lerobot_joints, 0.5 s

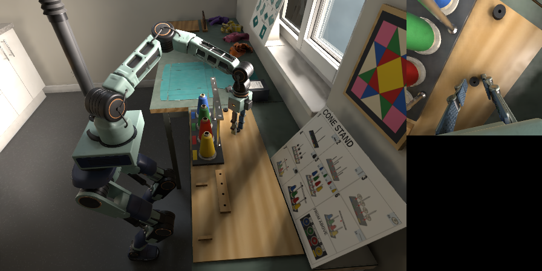R joints -57 67 -74 97 68 73 11, 538 102 34, 0 0 -100, 71 71 0, 41. Torso joints 276. Base. Camera 352 -696 727, 2 74 -67, 100 -6 -3
{"j1.pos": -57.0, "j2.pos": 66.6, "j3.pos": -74.3, "j4.pos": 97.2, "j5.pos": 67.7, "j6.pos": 72.9, "j7.pos": 11.4, "grip.pos": 30, "t1.pos": 276.0, "forward.pos": 0.0, "left.pos": 0.0, "turn_left.pos": 0.0}

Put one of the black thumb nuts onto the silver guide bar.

{"j1.pos": -56.9, "j2.pos": 66.6, "j3.pos": -74.3, "j4.pos": 97.2, "j5.pos": 67.7, "j6.pos": 72.9, "j7.pos": 11.4, "grip.pos": 15, "t1.pos": 276.0, "forward.pos": 0.0, "left.pos": 0.1, "turn_left.pos": 0.0}
